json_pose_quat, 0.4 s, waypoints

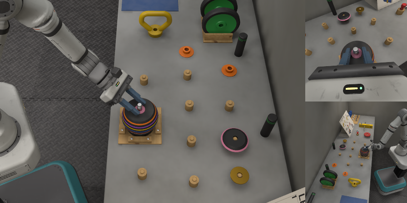R 517 -130 982, 51 -63 -59, -78 -63 -1, 34. Camera 256 -772 2041, 24 50 -83, 90 -43 0
{"arm": {"position": [0.517, -0.130, 0.982], "rotation": [0.193, 0.804, -0.386, 0.409], "gripper": 0.034}}

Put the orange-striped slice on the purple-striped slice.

{"arm": {"position": [0.518, -0.130, 0.983], "rotation": [0.193, 0.805, -0.386, 0.407], "gripper": 0.074}}
